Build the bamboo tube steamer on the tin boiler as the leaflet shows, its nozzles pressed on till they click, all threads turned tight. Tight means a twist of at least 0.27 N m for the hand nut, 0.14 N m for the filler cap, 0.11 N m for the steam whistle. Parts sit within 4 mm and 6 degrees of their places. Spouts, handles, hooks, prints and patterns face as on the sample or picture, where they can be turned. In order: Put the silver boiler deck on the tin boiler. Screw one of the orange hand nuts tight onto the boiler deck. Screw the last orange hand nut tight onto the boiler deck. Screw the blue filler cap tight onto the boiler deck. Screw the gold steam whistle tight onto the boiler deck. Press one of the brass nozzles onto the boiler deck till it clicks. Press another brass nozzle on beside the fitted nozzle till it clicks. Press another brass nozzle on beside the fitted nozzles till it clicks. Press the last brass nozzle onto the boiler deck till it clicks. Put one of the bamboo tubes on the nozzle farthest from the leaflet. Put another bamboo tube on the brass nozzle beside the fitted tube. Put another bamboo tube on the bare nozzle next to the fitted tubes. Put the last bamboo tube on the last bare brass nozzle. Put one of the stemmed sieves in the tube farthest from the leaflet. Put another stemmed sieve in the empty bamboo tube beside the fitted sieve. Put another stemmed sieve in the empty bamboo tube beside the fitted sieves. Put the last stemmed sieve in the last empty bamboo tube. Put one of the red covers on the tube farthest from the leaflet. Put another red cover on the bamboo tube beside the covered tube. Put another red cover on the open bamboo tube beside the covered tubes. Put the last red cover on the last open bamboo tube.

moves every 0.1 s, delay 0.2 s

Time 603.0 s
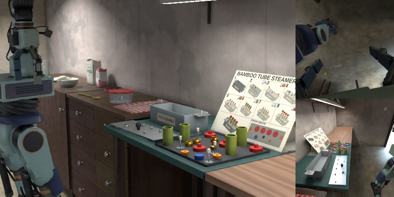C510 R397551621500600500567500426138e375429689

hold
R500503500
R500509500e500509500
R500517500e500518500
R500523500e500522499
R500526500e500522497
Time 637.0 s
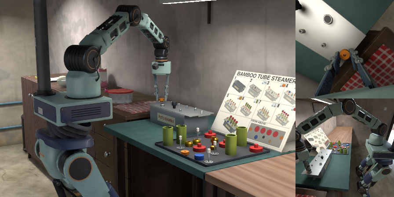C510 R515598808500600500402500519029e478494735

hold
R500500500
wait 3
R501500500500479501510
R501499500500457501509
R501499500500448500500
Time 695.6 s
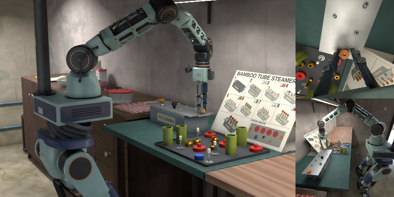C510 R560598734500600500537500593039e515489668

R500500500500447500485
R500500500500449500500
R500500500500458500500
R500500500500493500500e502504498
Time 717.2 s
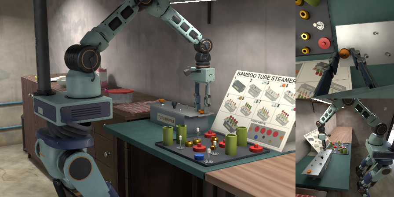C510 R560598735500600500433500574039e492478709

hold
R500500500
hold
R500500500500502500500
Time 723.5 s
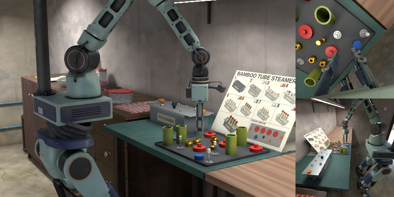C510 R548604645500600501492501400041e491465649

R499517489
R499510497499499500500
hold
hold
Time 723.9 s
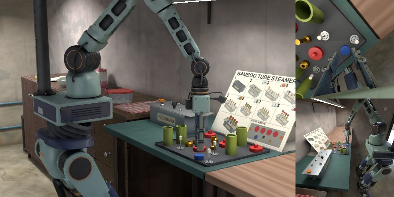C510 R547612635500600501504501400041e494470640

hold
R500509500500496500505
R500517500500492500500
R501518500500490500500
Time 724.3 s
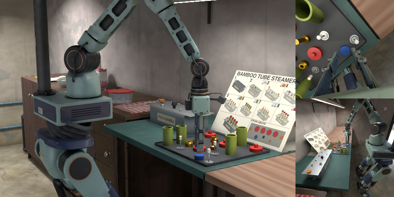C510 R546612635500600500505500400041e495470640

R500513500500490500500
R500507500
hold
hold
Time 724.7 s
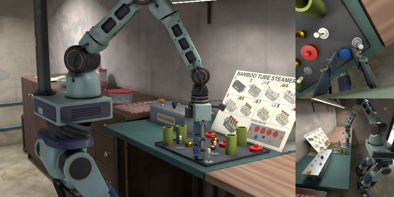C510 R546619635500600500519500402046e498474638

R500500500500500500482
hold
hold
hold
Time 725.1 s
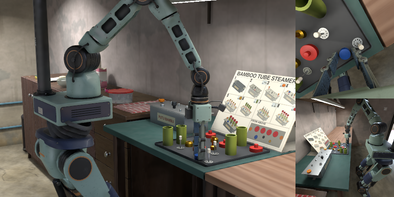C510 R546620635500600500519500402040e499475638

hold
hold
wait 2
R500487502500499500500
R499473505500497500500
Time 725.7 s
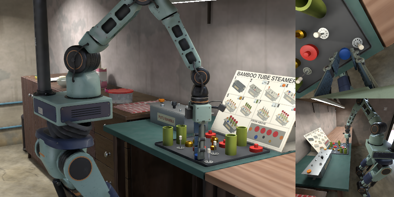C510 R546620635500600500519500402034e499475638

R497465516500493500500
R496464528500487500500
R494470540500478501500
R492479548500471501500
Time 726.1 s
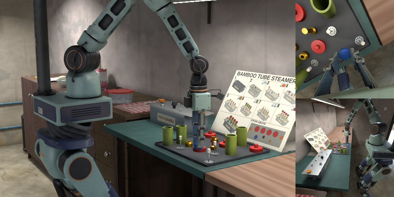C510 R546608640501600500527500404034e493468641

R492487552500463500500e492492511
R491491554501455500500
R491493554501449501500
R491493553500448501500
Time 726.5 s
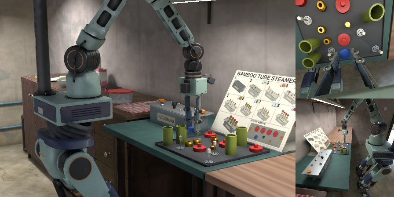C510 R542599662500600500570500429034e487461648

R491493553500446500500
R491493554501446500500
R490494553501446501500
R490493554501445501500
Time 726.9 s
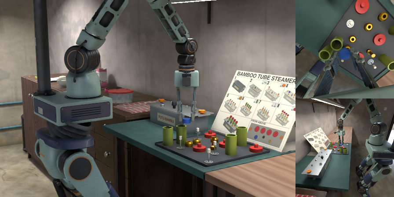C510 R538595686500600500600500502034e487461652

R490493553501447500500e515510505
R490493554501445500500e518513506
R489493554501445500500e520515510
R489493554501445500500e521517513
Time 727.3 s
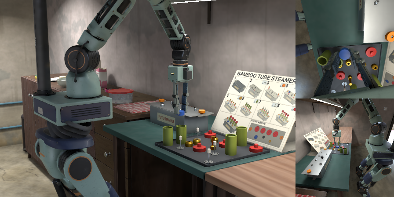C510 R533592710500600500566500575034e492464655

R489493553500446500500e522519516
R489493553500446500500
R489493553501446500500
R488493552501447500500
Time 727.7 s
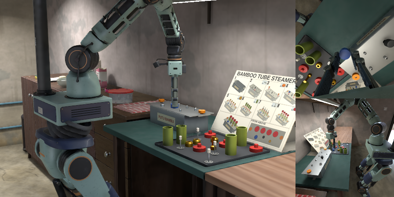C510 R528589733500600500487500599034e501471661

R488493553501452500500
R488494553500458500500
R487495554500465500500
R487497552501473500500e505522539
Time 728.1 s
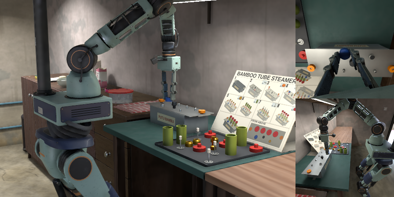C510 R522586757499600500422500563034e509481674

R489505543501482500500e503522534
R491514534501489500500
R495519520501494499500
R498517508
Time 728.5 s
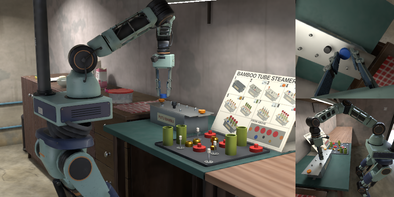C510 R516587778499600499405499530034e512491691

R500510501501500500500
hold
hold
hold
